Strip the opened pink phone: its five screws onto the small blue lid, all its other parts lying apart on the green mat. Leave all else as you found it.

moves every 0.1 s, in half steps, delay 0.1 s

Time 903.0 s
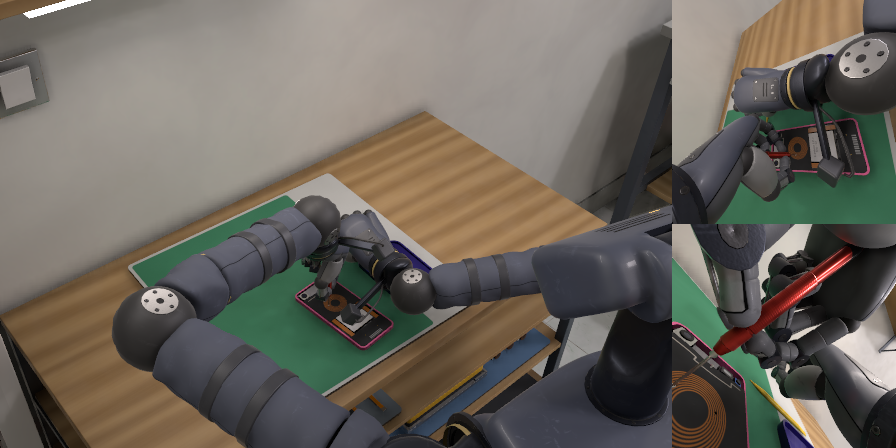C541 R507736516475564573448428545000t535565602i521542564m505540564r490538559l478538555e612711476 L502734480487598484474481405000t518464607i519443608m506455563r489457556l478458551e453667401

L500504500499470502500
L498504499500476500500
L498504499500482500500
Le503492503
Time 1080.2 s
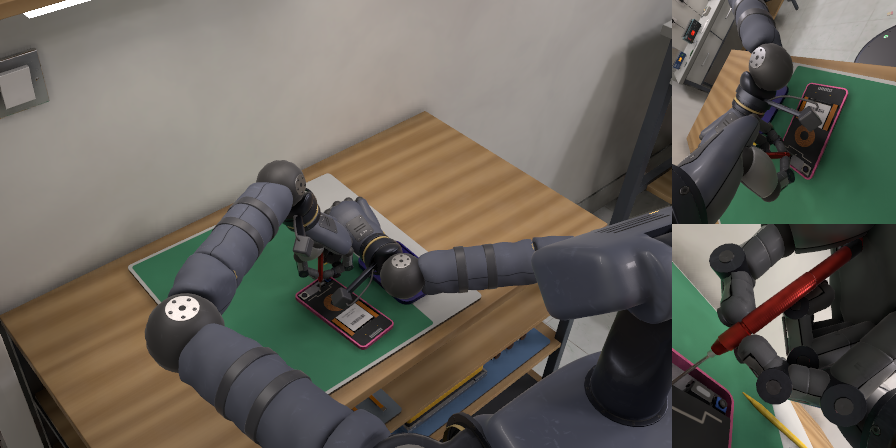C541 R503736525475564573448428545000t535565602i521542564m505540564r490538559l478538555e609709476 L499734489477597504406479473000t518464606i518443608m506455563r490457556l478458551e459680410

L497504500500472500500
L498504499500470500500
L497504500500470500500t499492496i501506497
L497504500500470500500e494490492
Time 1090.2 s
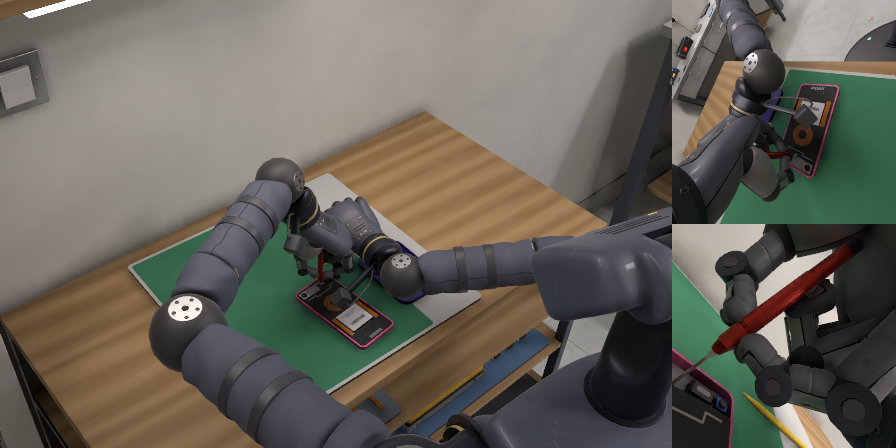C541 R503736525475564573448428545000t535565602i521542564m505540564r490538559l478538555e609709476 L499734489478597507403479484000t518464607i519443608m506455563r490457556l478458551e460681412

L500502500500494500500
hold
hold
hold
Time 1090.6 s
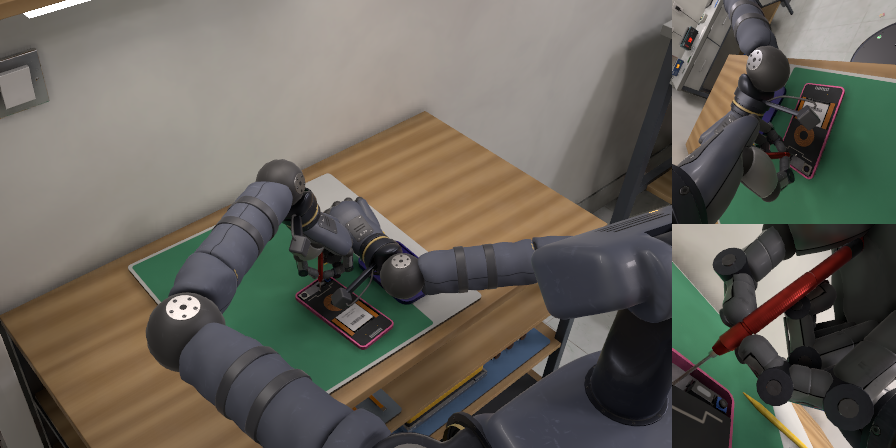C541 R503736525475564573448428545000t535565602i521542564m505540564r490538559l478538555e609709476 L499734489478597506404479479000t518464607i519443608m506455563r490457556l478458551e459680411

L498502499500498500500
hold
L498502499500496500500
hold
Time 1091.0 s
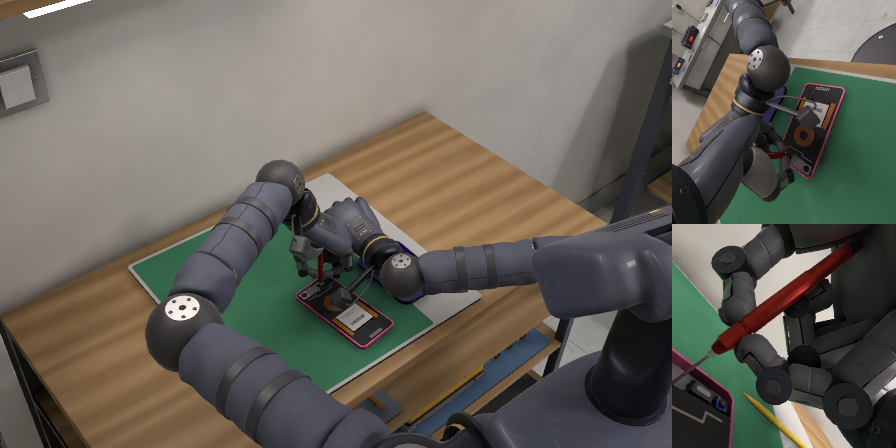C541 R503736525475564573448428545000t535565602i521542564m505540564r490538559l478538555e609709476 L499734489478597506405479478000t518464607i519443608m506455563r490457556l478458551e459680411

hold
hold
hold
L500502500500494500500
L500504500500490500500
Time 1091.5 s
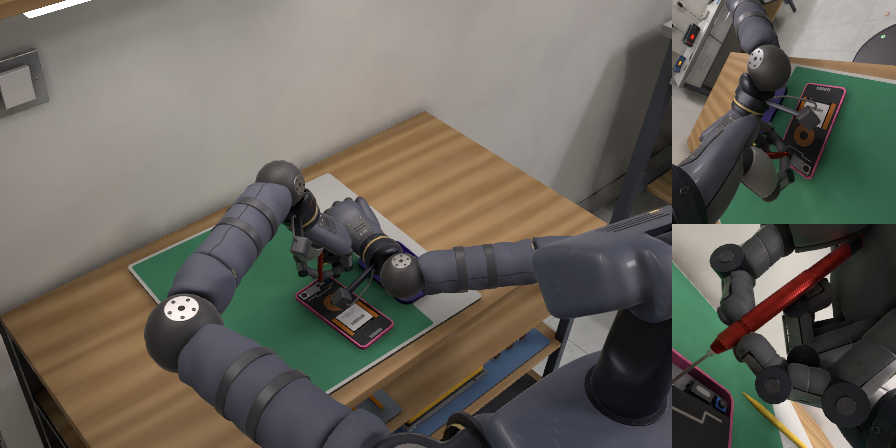C541 R503736525475564573448428545000t535565602i521542564m505540564r490538559l478538555e609709476 L498734489478597505405479477000t518464607i519443608m506455563r490457556l478458551e459680411

L498504499500486500500
L498504499500482500500
L499504502500476500500
L497504500500472500500
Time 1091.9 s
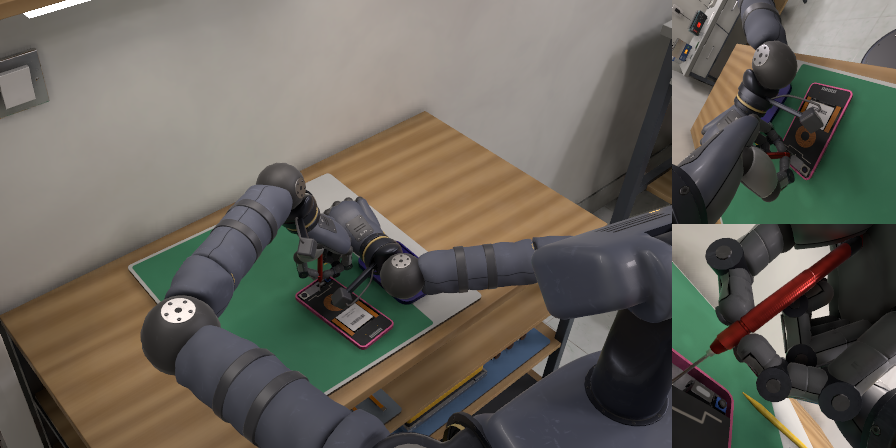C541 R503736525475564573448428545000t535565602i521542564m505540564r490538559l478538555e609709476 L498734489477597503408480467000t518464607i519443608m506455563r490457556l478458551e458679409

L497504500500470500500
L500504500500470500500
L497504500499470502500e497484495
L497504500499470502500
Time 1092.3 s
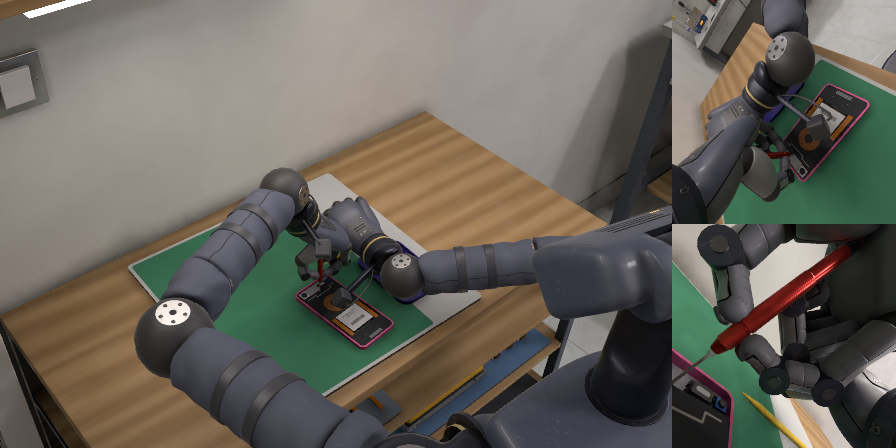C541 R503736525475564573448428545000t535565602i521542564m505540564r490538559l478538555e609709476 L498734489477597498417480448000t518464607i519443608m506455563r490457556l478458551e456678408

L498504499500470500500
L498504499500470500500
L497504500500470500500t500492496
L498504499500470500500
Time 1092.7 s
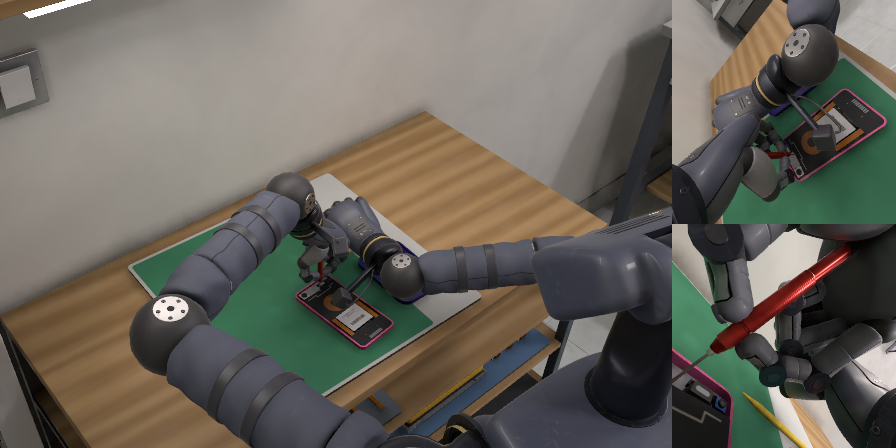C541 R503736525475564573448428545000t535565602i521542564m505540564r490538559l478538555e609709476 L498734489478597493431479431000t518464606i519443608m506455563r490457556l478458551e456676406

L498504499500470500500
L500504500500470500500
L498504499500470500500
L498504499500472500500e502486501
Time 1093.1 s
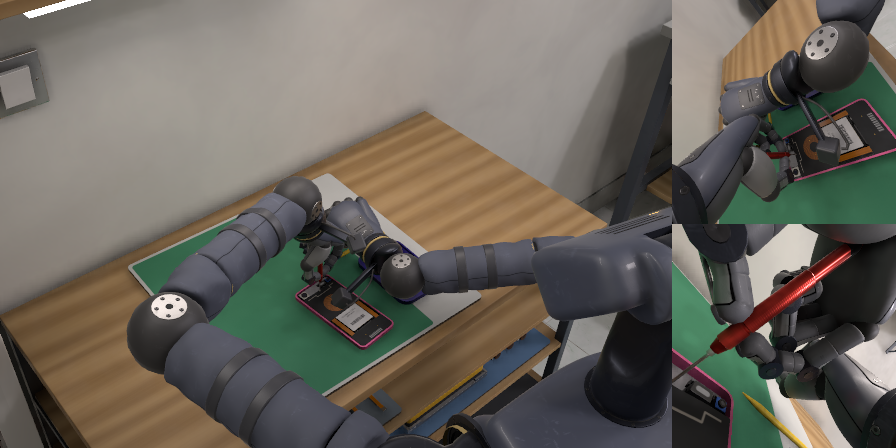C541 R503736525475564573448428545000t535565602i521542564m505540564r490538559l478538555e609709476 L498734488480597488448480417000t518464607i519443608m506455563r490457556l478458551e455674406

L500504500500470500500
L500504500499470502500
L498504499499470502500
L498504499500472500500
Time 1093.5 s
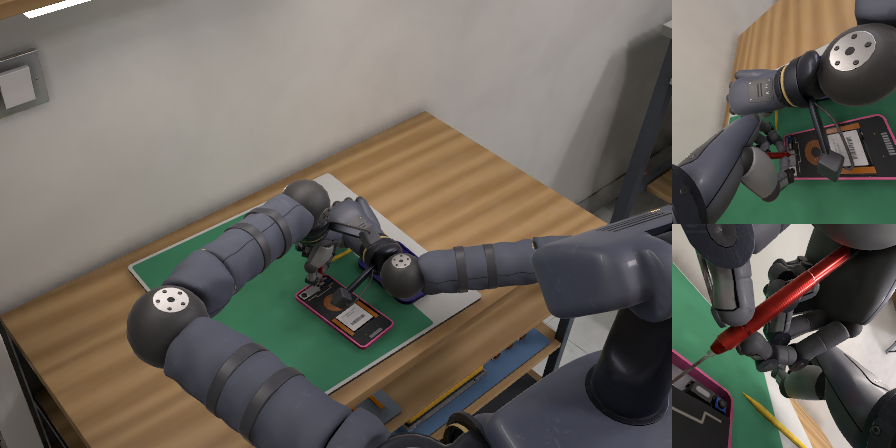C541 R503736524475564573448428545000t535565602i521542564m505540564r490538559l478538555e609709476 L498734488483597484467479408000t517464607i519443608m506454563r490457556l478458551e456671406

L498504499500478500500
L500504500500484500500
L500504500
hold
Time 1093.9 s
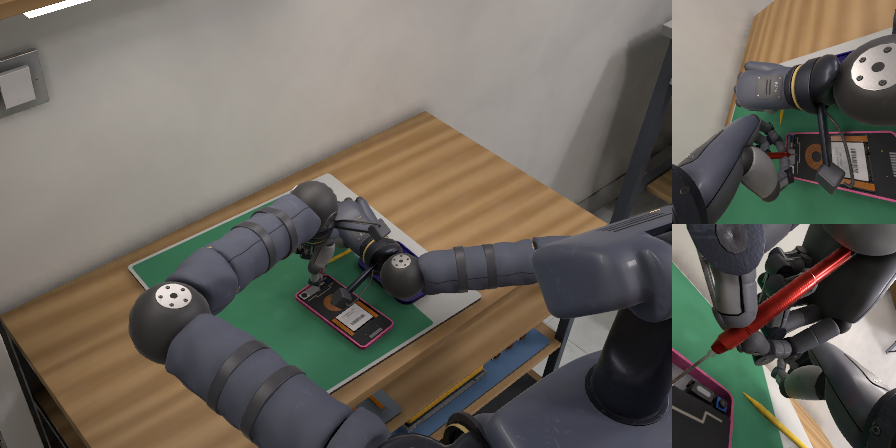C541 R503736524475564573448428545000t535565602i521542564m505540564r490538559l478538555e609709476 L498734488487597482483480404000t517464607i519443608m506454563r490457556l478458551e456671407

hold
hold
L500504500499494502500
L500504500499490502500
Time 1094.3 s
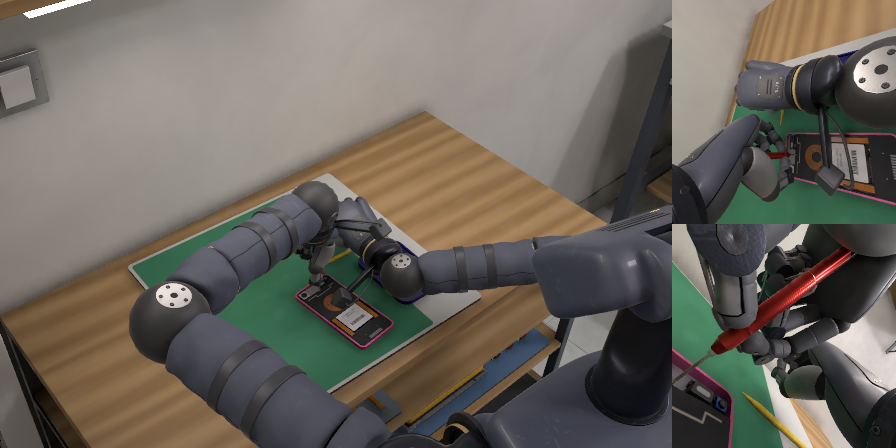C541 R503736524475564573448428545000t535565602i521542564m505540564r490538559l478538555e609709476 L498734488487597482484480403000t517464607i519443608m506454563r490457556l478458551e456670407

L498504499500484500500
L498504499500480500500
L498504499498476499500
L498504499500472500500e510492510
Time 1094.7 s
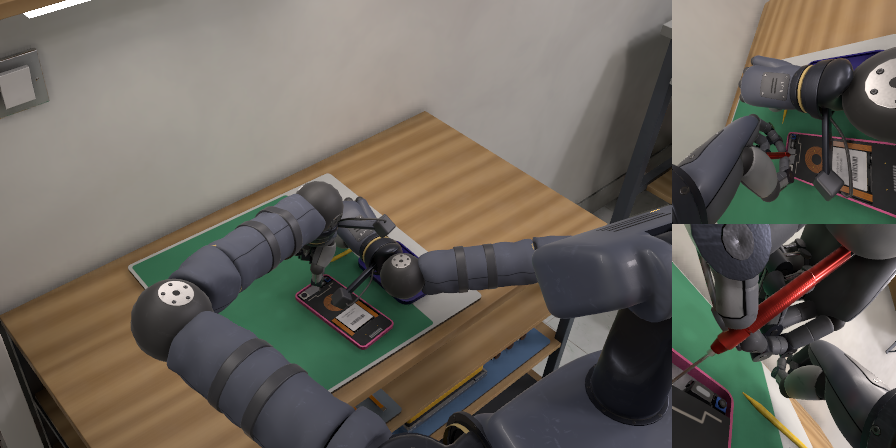C541 R503736525475564573448428545000t535565602i521542564m505540564r490538559l478538555e609709476 L498734488489597480495480402000t517464607i519443608m506454563r490457556l478458551e457670407

L500504500500470500500
L500504500499470502500
L498504499499470502500
L498504499500468500500
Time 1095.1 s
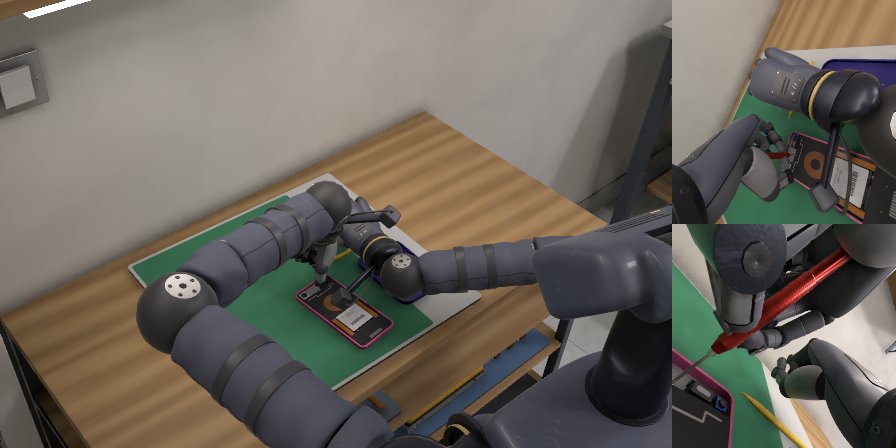C541 R503736524475564573448428545000t535565602i521542564m505540564r490538559l478538555e609709476 L498734488493597478516479403000t517464607i519443608m506455563r490457556l478458551e459669409

L500504497500468500500
L501504498500470500500
L500504500499470502500e514492514
L500504500497470500500
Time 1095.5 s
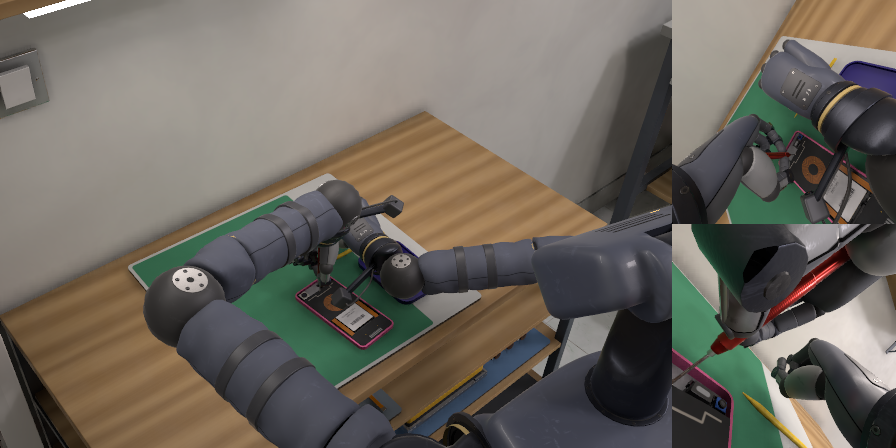C541 R503736525475564573448428545000t535565602i521542564m505540564r490538559l478538555e609709476 L498734487499597478538480410000t517464607i519443608m506455563r490457556l478458551e460668411

L501504498498470499500
L500504497500470500500
L500504497500470500500
L501504498499468502500
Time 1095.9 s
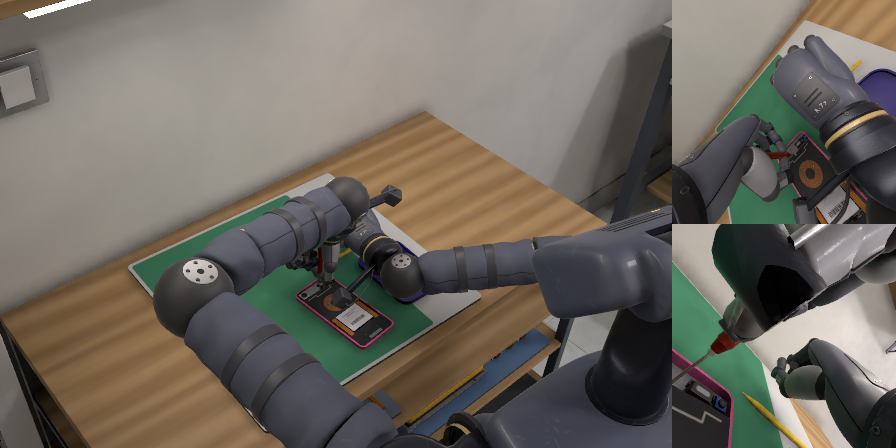C541 R503736525475564573448428545000t535565602i521542564m505540564r490538559l478538555e609709476 L498734487504597478557479420000t517464607i519443608m506455563r490457556l478458551e463667414

L501504498499468502500
L501504498500470500500e514494511
L501504498498470499500
L500504500498470499500
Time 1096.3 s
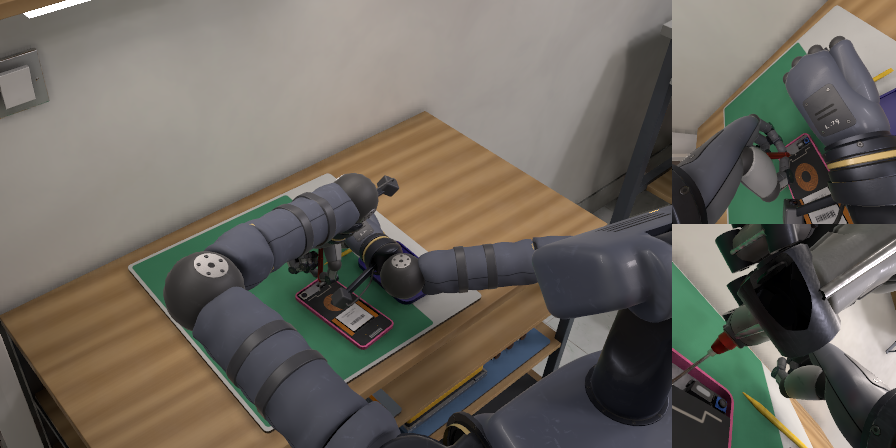C541 R503736525475564573448428545000t535565602i521542564m505540564r490538559l478538555e609709476 L499734487509597479574480436000t517464607i519443608m506455563r490457556l478458551e466667416

L501504498500470500500
L501504498499470502500
L501504498497470500500
L501504498498470499500
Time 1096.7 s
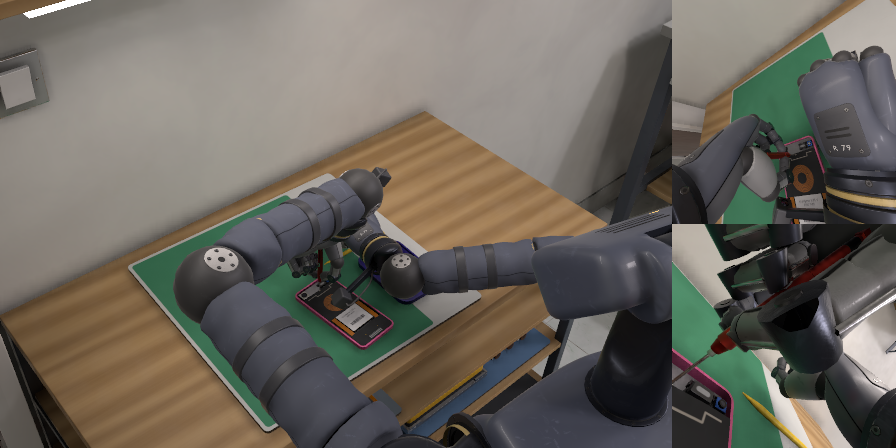C541 R503736525475564573448428545000t535565602i521542564m505540564r490538559l478538555e609709476 L499734487513597482586480454000t517464607i519443608m506455563r490457556l478458551e468667419

L501504498500468500500
L501504498500468500500
L501504498500470500500
L501504498498470499500
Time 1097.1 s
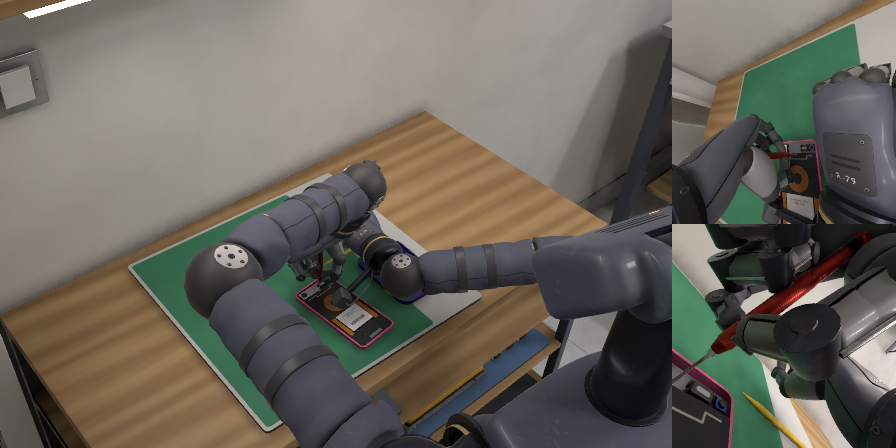C541 R503736525475564573448428545000t535565602i521542564m505540564r490538559l478538555e609709476 L499734487517597485595479475000t517464607i519443608m506455563r490457556l478458551e471668421

L501504498498470499500e514500511
L501504498499470502500
L501504498499470502500
L501504498498468499500
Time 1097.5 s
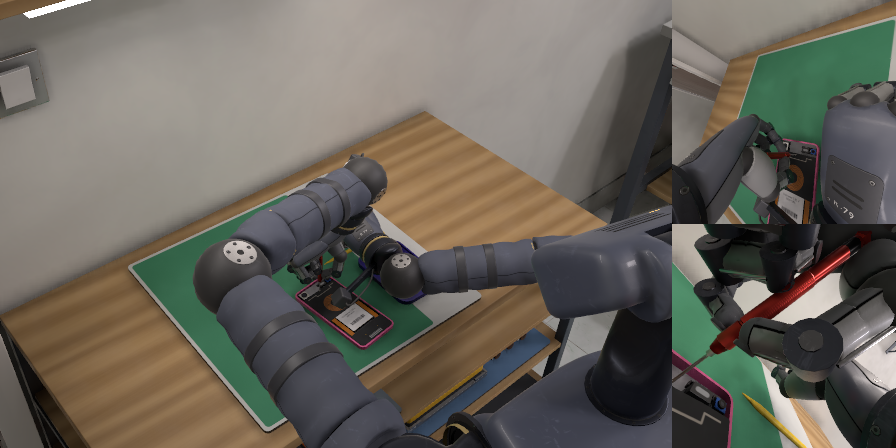C541 R503736525475564573448428545000t535565602i521542564m505540564r490538559l478538555e609709476 L499734487520597490598480499000t517464607i519443608m506455563r490457556l478458551e474669423

L501504498498470499500
L501504498500472500500
L501504498500476500500
L501504498498482499500
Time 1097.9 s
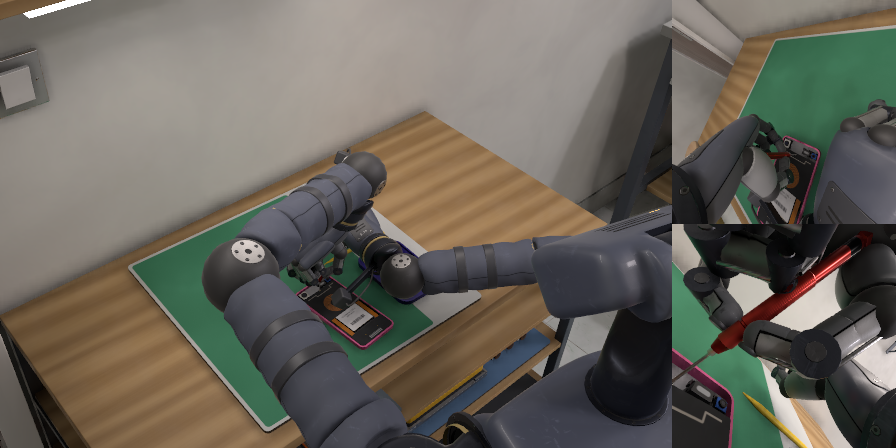C541 R503736525475564573448428545000t535565602i521542564m505540564r490538559l478538555e609709476 L500734487522597494596479518000t517464607i519443608m506455563r490457556l478458551e475670425

hold
hold
hold
hold
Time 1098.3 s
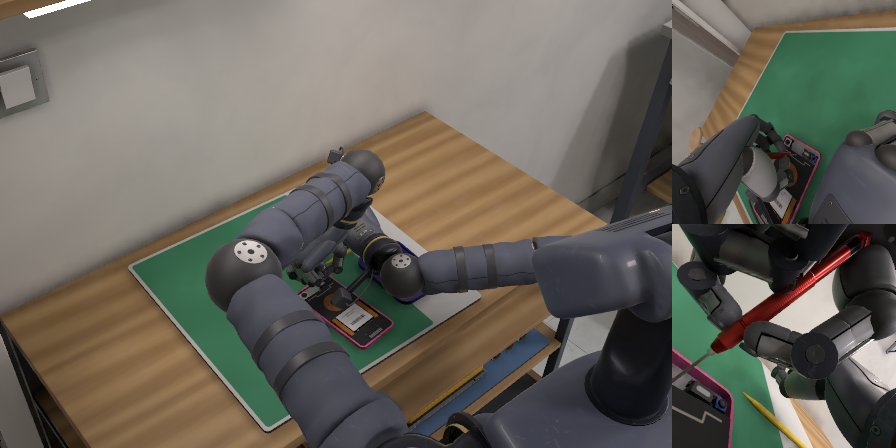C541 R503736525475564573448428545000t535565602i521542564m505540564r490538559l478538555e609709476 L500734487523597496594479526000t517464607i519443608m506455563r490457556l478458551e476670425

L500500500
L500496500500502500500
L500494500500514500500
L498494499500530500500t501493496i500504498
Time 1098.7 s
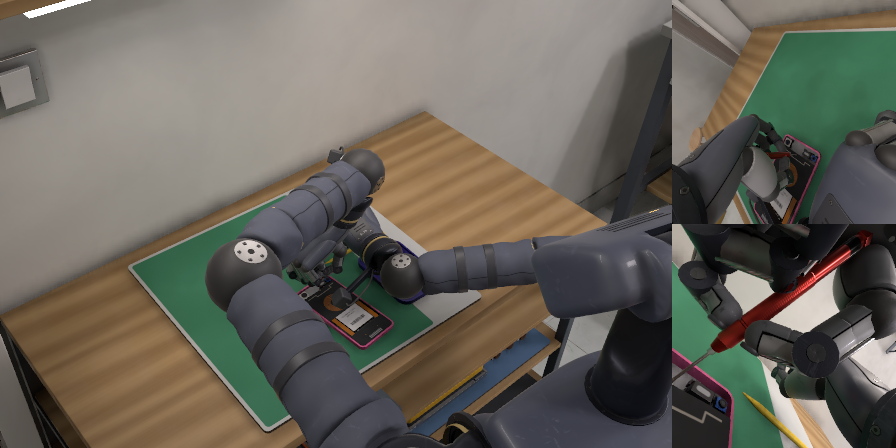C541 R503736525475564573448428545000t535565602i521542564m505540564r490538559l478538555e609709476 L500734487523597496594479526000t517464607i519443608m506455563r490457556l478458551e476670425

L498494499500552500500e483484486
L497496500500572500500
L497496503500586500500
L497500503500594500500i501504498e464490468
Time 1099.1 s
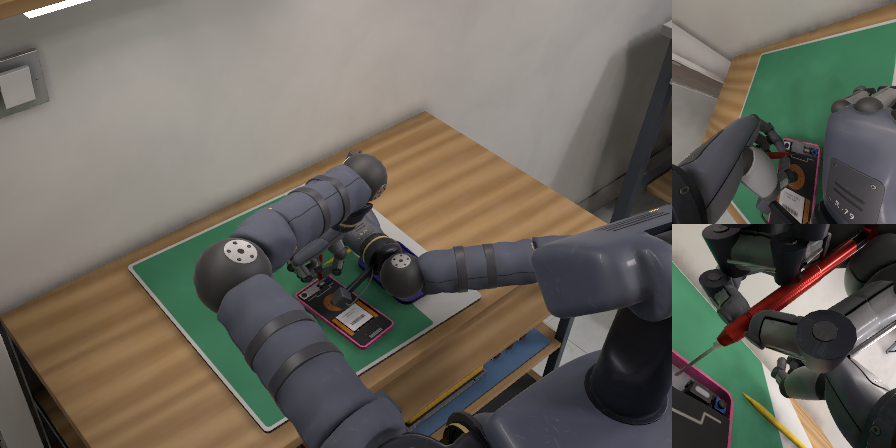C541 R503736525475564573448428545000t535565602i521542564m505540564r490538559l478538555e609709476 L499733487520597488597479489000t517464607i518443608m506455563r490457556l478458551e472668422

L499500502500596500500t501492496i501505498
L499498502500598500500t501491495i501506497
L500498503500598500500e461500460
L500500503500598500500
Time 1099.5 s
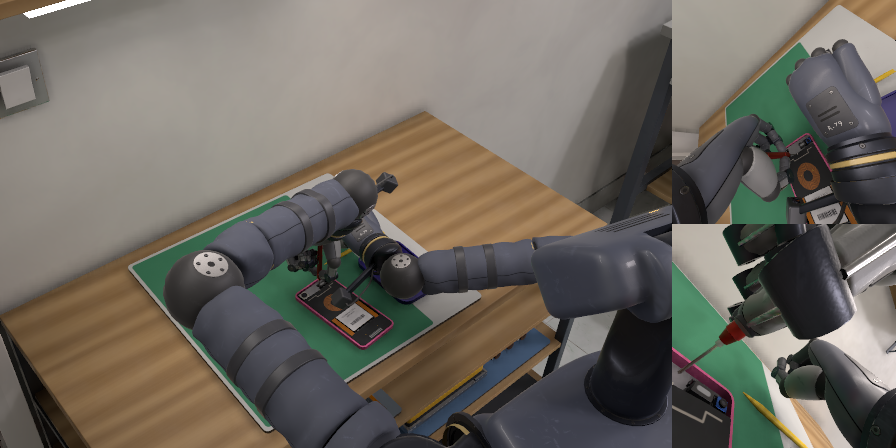C541 R503736525475564573448428545000t535565602i521542564m505540564r490538559l478538555e609709476 L498733487506597477566479428000t518464607i518443608m506455563r490457556l478458551e464667415

L500500503500598500500
L502500501501598498500e471512469
L502500501501598498500
L502500501500598500500
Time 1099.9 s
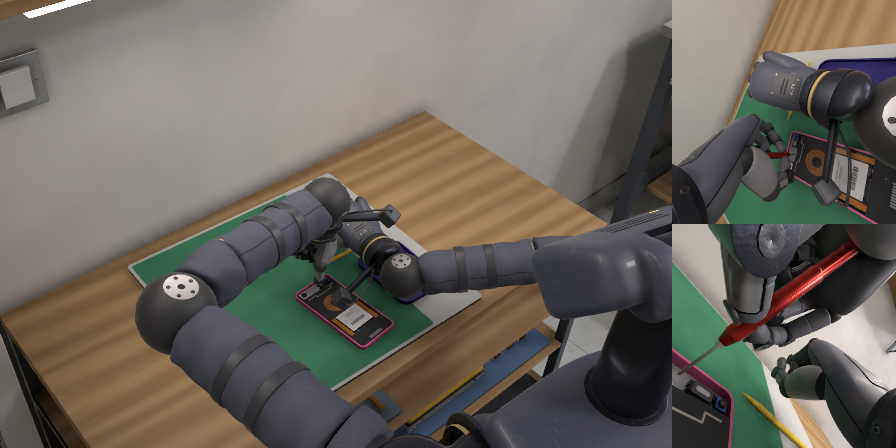C541 R503736525475564573448428545000t535565602i521542564m505540564r490538559l478538555e609709476 L498733488490597479499479402000t518464607i518443608m506455563r490457556l478458551e458669408

L502502501500598500500
L503500503500598500500
L503500503500600500500
L503500500500598500500e515526520
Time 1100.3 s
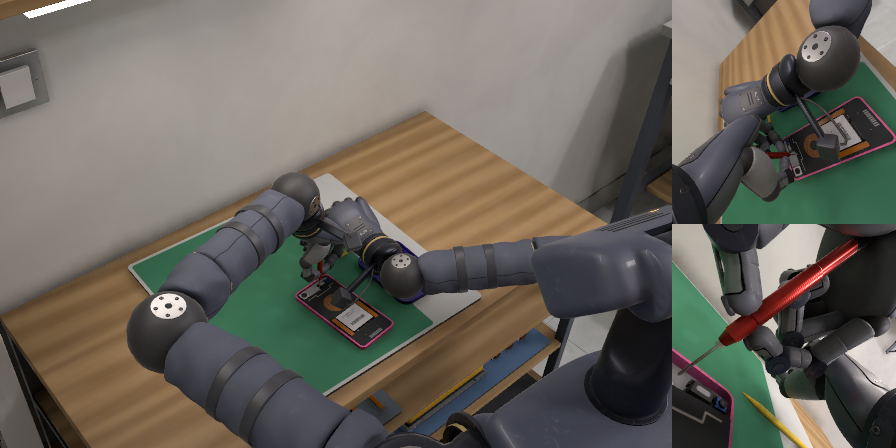C541 R503736525475564573448428545000t535565602i521542564m505540564r490538559l478538555e609709476 L498733488478597491434479428000t518464607i518443608m506455563r490457556l478458551e456675406

L503502500500586500500
L503502500500574500500
L501504498500554500500
L501502498500536500500t501493496i501505498
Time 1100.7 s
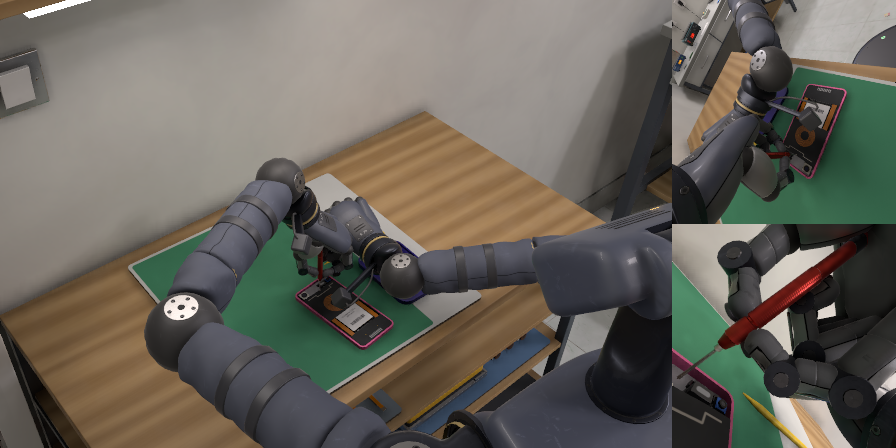C541 R503736525475564573448428545000t535565602i521542564m505540564r490538559l478538555e608708476 L499733489478597506404479483000t518464607i518443608m506455563r490457556l478458551e460680411

Li501504498
L500500500500500500500
L499500502502492501500e495490496
L500502500502490501500
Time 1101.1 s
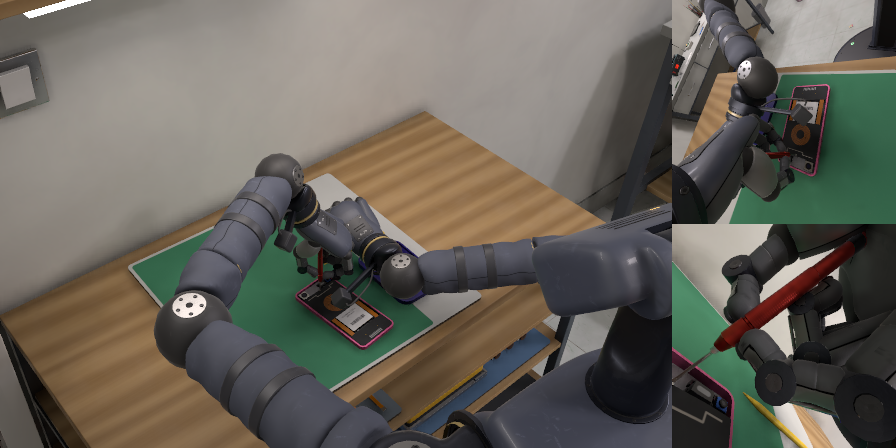C541 R503736525475564573448428545000t535565602i521542564m505540564r490538559l478538555e608708476 L499734489479597509402479497000t518464607i519443608m506455563r490457556l478458551e461681413

L500500500500488500500
L500500500500488500500
L500502500500488500500
L500502500500486500500
